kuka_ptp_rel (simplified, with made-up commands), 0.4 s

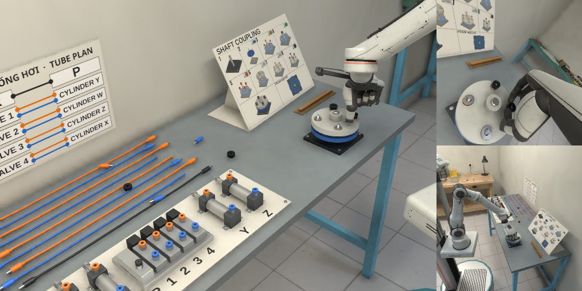R joints -19 7 127 -67 54 96, 540 36 79, 0 -1 -100, 61 -80 0, 8, tips 26 44 154, 26 84 157, 9 64 89, -14 61 79, -33 60 72. Torso joints 516. Base. Camera -411 1035 880, 73 -39 -56, -50 -87 -4

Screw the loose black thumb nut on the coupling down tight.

GRIP(21.3)
SET_thumb({thumb_x -0.4, thumb_y -8.0, thumb_z 0.7})
SET_index({index_x -1.4, index_y 12.0, index_z -0.7})
SET_middle({middle_x 0.0, middle_y -2.5, middle_z 8.6})
SET_ring({ring_x -0.5, ring_y -2.8, ring_z 6.5})
SET_little({little_x 1.8, little_y -3.0, little_z 5.4})
